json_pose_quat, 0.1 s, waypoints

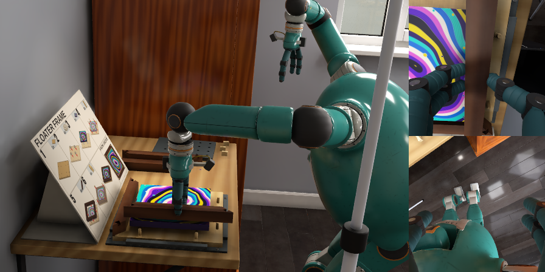R 281 -177 283, 0 0 -100, -17 -99 0, 113, tips 0 -65 145, 12 64 147, -12 65 146. L 402 528 89, 0 0 -100, -31 95 0, 21, tips 0 19 144, 12 -19 147, -12 -19 146. Base. Camera -13 1618 736, 29 -89 -36, -94 -33 5
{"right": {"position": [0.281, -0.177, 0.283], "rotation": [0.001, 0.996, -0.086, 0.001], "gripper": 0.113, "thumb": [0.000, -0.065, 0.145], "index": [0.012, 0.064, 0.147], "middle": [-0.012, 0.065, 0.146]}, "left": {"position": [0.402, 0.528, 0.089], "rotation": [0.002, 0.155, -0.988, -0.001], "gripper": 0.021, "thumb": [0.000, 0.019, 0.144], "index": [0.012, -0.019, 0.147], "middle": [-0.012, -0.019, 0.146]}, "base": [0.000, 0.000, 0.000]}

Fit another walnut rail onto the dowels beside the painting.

{"right": {"rotation": [-0.001, 0.996, -0.089, -0.005], "gripper": 0.112, "index": [0.012, 0.063, 0.148]}, "left": {"position": [0.405, 0.535, 0.090], "rotation": [0.002, 0.154, -0.988, -0.002], "gripper": 0.008, "thumb": [0.000, -0.009, 0.129], "index": [0.012, 0.005, 0.135], "middle": [-0.012, 0.004, 0.136]}}
